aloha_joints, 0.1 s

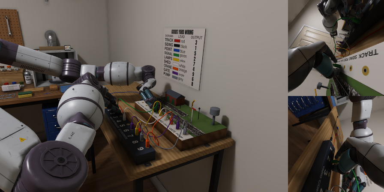R joints 78 39 -69 123 25 -53 -10, 678 36 65, 68 -4 -73, 16 98 9, 13, tips 21 34 154, 23 82 155, 9 54 93. L joints 91 15 -56 47 126 -86 -129, 849 -55 75, 15 -71 -69, 75 54 -39, 11, tips 19 -37 152, 23 -82 155, 9 -54 92. Torso joints 430. Base. Camera 417 -832 445, 41 85 -33, 90 -43 1
[1.589, 0.268, -0.981, 0.827, 2.192, -1.503, -2.257, 0.09, 0.019, -0.037, 0.152, 0.023, -0.082, 0.155, 0.009, -0.054, 0.092, 1.354, 0.680, -1.202, 2.141, 0.429, -0.933, -0.170, 0.11, 0.021, 0.034, 0.154, 0.023, 0.082, 0.155, 0.009, 0.054, 0.093, 0.430, 0.000, 0.000, 0.000]

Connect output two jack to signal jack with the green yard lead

[1.585, 0.303, -1.005, 0.866, 2.220, -1.493, -2.248, 0.09, 0.023, -0.037, 0.152, 0.024, -0.079, 0.154, 0.009, -0.054, 0.093, 1.352, 0.679, -1.202, 2.149, 0.424, -0.942, -0.166, 0.14, 0.021, 0.031, 0.154, 0.022, 0.085, 0.155, 0.009, 0.054, 0.093, 0.430, 0.000, 0.000, 0.000]
